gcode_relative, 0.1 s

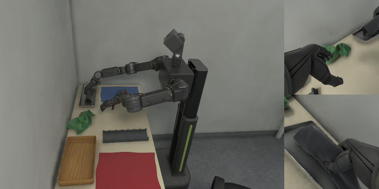R 671 -355 37, -7 9 -99, 98 19 -5, 9, tips 13 30 104, 17 52 105, 3 51 104, -10 51 102, -23 49 92. L 515 -30 121, 13 -24 -96, -99 0 -14, 60, tips 13 -3 104, 18 -76 106, 3 -76 105, -10 -76 102, -24 -77 91. Base. Camera 513 1297 1069, -16 -84 -52, -99 14 7

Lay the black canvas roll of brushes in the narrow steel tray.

T1 G91 G1 X0.0 Y0.0 Z0.0 A0.0 B0.0 C0.0 S0.0
T1 M100 (thumb) 0.6 -3.7 1.0
T1 M100 (index) 0.3 2.3 0.7
T1 M100 (middle) 0.9 2.8 0.9
T1 M100 (ring) -1.1 3.5 0.4
T1 M100 (little) -0.4 1.8 0.5
T2 G91 G1 X0.0 Y0.0 Z0.0 A0.0 B0.0 C0.0 S60.2
